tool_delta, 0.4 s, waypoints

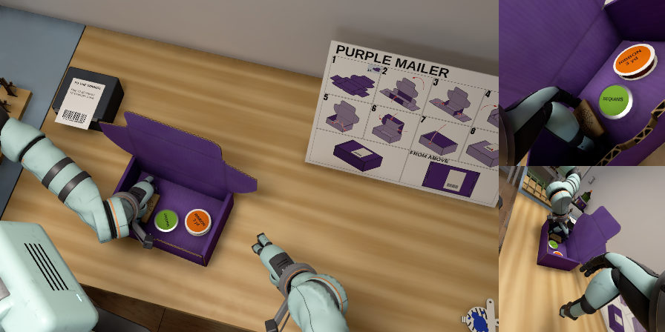R 25 1170 302, -7 99 12, -49 -14 86, 65, tips 13 0 104, 18 78 105, 3 78 105. L -237 1330 479, -8 100 3, -38 0 -93, 72, tips 13 4 105, 17 -82 106, 3 -80 105. Base. Camera 1346, -1 92 39, 100 1 0

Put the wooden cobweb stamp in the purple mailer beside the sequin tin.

R500500500500500500501t500500500i500501500 L500500496500500500502t501501500i500498499m500498500 B500500500
